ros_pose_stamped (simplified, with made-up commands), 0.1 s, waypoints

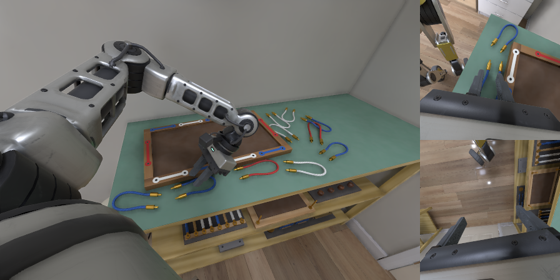R 300 -290 1053, 0 0 -100, 56 83 0, 110. L 305 240 917, -55 35 -76, 51 86 2, 28. Base. Head 35 41. Camera 108 49 1300, 61 44 -66, 58 -81 0
right_pose: {position: {x: 0.3001, y: -0.2898, z: 1.0528}, orientation: {x: -0.296, y: -0.955, z: 0.000, w: 0.001}}
right_gripper: {position: 0.1100}
left_pose: {position: {x: 0.3053, y: 0.2397, z: 0.9167}, orientation: {x: -0.243, y: -0.905, z: -0.102, w: 0.333}}
left_gripper: {position: 0.0277}
base: {forward: 0.0000, left: 0.0000, turn_left: 0.000}
head: {pan: 0.619, tilt: 0.722}

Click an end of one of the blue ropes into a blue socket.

right_pose: {position: {x: 0.3003, y: -0.2899, z: 1.0538}, orientation: {x: -0.291, y: -0.957, z: 0.002, w: -0.001}}
left_pose: {position: {x: 0.3014, y: 0.2396, z: 0.9172}, orientation: {x: -0.253, y: -0.900, z: -0.098, w: 0.341}}
head: {pan: 0.611, tilt: 0.721}
